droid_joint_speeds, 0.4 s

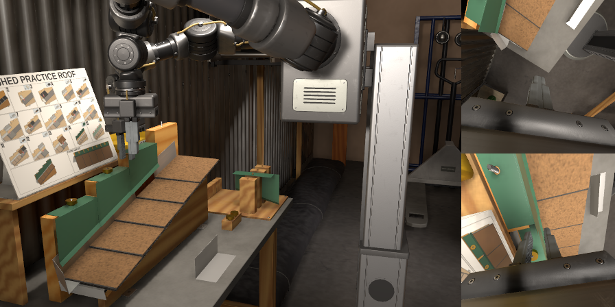R joints 93 -14 -123 40 -70 27 62, 628 -10 313, -1 -1 -100, -100 7 1, 22. L joints 119 43 -123 125 -68 10 -87, 440 302 415, 0 0 -100, -97 -26 0, 0. Torso joints 924. Base. Camera -55 1236 652, 27 -93 -24, -96 -27 -1

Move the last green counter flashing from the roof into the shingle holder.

[-0.05, 0.01, 0.00, 0.00, 0.03, -0.05, 0.01, 0.80, 0.00, 0.02, -0.01, 0.00, 0.00, 0.00, -0.02, 1.00, 0.000, 0.000, 0.000, 0.000]
